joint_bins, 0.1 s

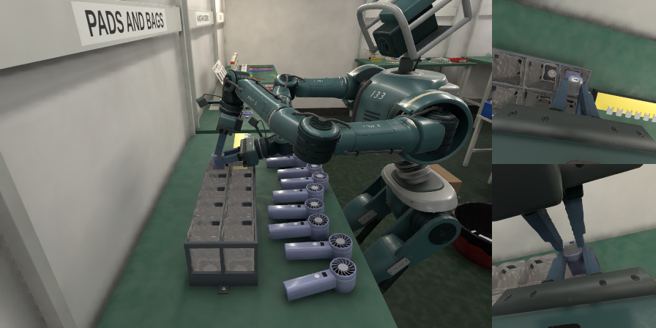R joints 94 -2 -110 89 18 -84 109, 585 83 958, 97 0 -25, 0 -100 0, 29. L joints 92 20 -76 77 74 -95 54, 583 84 991, 30 0 -95, -1 -100 0, 22. Torso joints 319. Base. Camera 483 903 1351, 2 -89 -45, -100 -1 -2

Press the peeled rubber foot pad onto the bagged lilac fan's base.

128 128 128 128 128 128 128 46 127 128 128 127 127 129 127 29 128 128 128 128
